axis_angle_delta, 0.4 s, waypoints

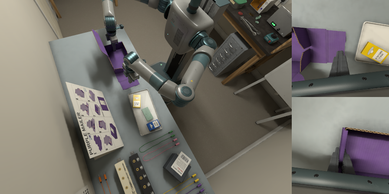R 532 -236 15, 1 0 -100, 11 99 0, 9. L 575 124 72, 0 -3 -100, -8 100 -3, 0. Base. Camera 815 545 960, -28 -27 -92, -85 52 11

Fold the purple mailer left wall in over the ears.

right position: 0.0 0.0 -0.8; rotation: 0.37 0.92 0.13 0.3; gripper: 0.8
left position: 0.3 3.6 -3.7; rotation: 0.10 0.00 -1.00 17.2
base: 0.0 0.0 0.0
